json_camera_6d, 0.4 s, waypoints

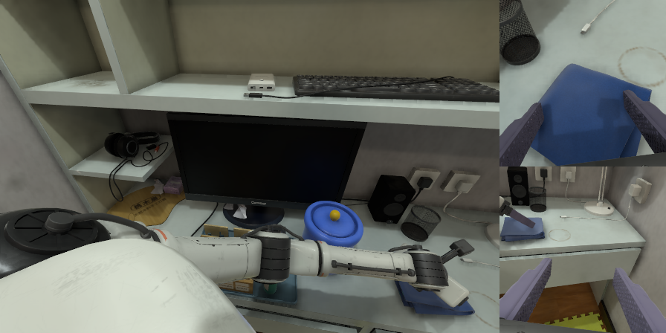R 519 418 83, 43 -10 90, 88 26 -39, 81. L 496 298 561, 64 39 66, 46 50 -74, 105. Base. Head 50 34. Camera 618, 0 -83 -56
{"right": {"position": [0.519, 0.418, 0.083], "rotation": [0.197, -0.960, -0.198, 0.883, 0.261, -0.390], "gripper": 0.081}, "left": {"position": [0.496, 0.298, 0.561], "rotation": [0.619, -0.773, -0.136, 0.457, 0.496, -0.738], "gripper": 0.105}, "base": [0.000, 0.000, 0.000], "head": [0.872, 0.592]}

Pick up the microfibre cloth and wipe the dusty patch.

{"right": {"position": [0.519, 0.418, 0.083], "rotation": [0.196, -0.960, -0.199, 0.884, 0.261, -0.389], "gripper": 0.081}, "left": {"position": [0.510, 0.318, 0.582], "rotation": [0.619, -0.773, -0.137, 0.456, 0.496, -0.739], "gripper": 0.065}, "base": [0.000, 0.000, 0.000], "head": [0.872, 0.592]}
